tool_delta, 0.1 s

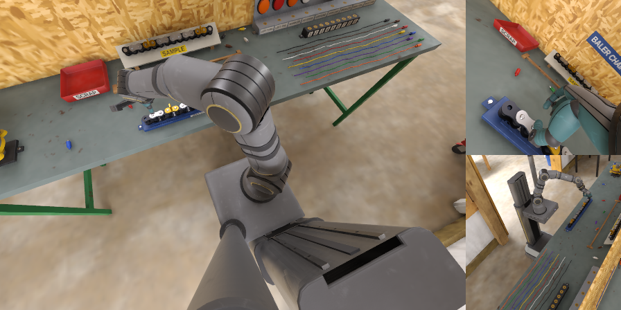R -309 487 386, -6 100 -5, -36 2 93, 15, tips 14 20 90, 14 58 92, 6 37 55. Base. Camera 577, 0 93 36, 100 0 0

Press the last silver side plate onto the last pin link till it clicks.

R473504429499496500501t500500500i500501500m500500505 B500500500
